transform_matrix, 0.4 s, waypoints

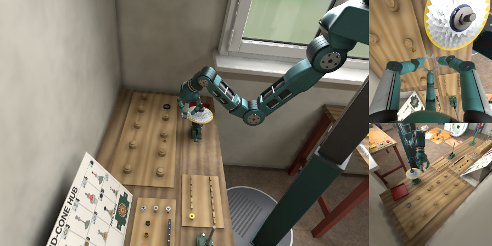R 479 213 205, 1 1 -100, -100 2 -1, 37, tips 0 -24 152, 25 14 153, -24 14 153. Base. Camera -44 929 914, 45 -61 -66, -74 -66 11
matrix: -0.022 -1.000 0.008 0.479 -1.000 0.022 0.007 0.213 -0.007 -0.008 -1.000 0.205; gripper: 0.037; thumb: 0.000 -0.024 0.152; index: 0.025 0.014 0.153; middle: -0.024 0.014 0.153
base: 0.000 0.000 0.000

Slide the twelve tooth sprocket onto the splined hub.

matrix: -0.165 -0.986 0.001 0.474 -0.986 0.165 -0.001 0.131 0.001 -0.001 -1.000 0.241; gripper: 0.022; thumb: 0.000 -0.011 0.146; index: 0.005 0.003 0.144; middle: -0.005 0.003 0.143
base: -0.001 0.000 0.001
